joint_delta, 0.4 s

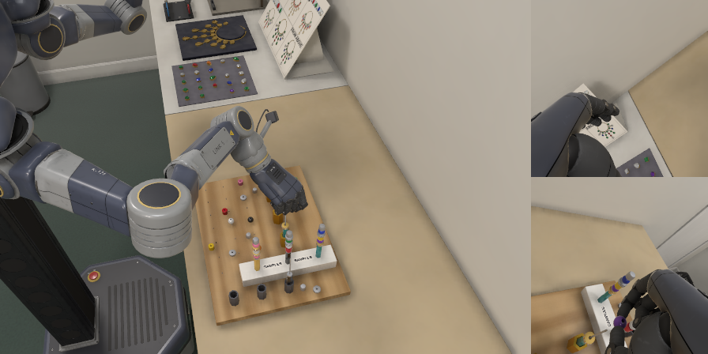R joints 33 89 -103 88 51 -86 109, 570 -214 173, 4 0 -100, 67 -74 3, 3, tips 18 33 106, 18 59 108, 7 43 65, -10 41 58, -21 41 53. L joints 47 77 -28 93 52 -116 13, 505 338 417, 0 0 -100, -100 0 0, 96, tips 15 12 123, 21 -106 124, 4 -106 125, -13 -107 122, -28 -104 102. Torso joints 626. Base. Camera 390 -814 974, 15 65 -74, 97 -23 -1

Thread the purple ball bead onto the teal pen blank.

R495479481493481514515497t500502499i501496498m500500500r500500500l501500500 L500502501499501499500500 T499 B500500500
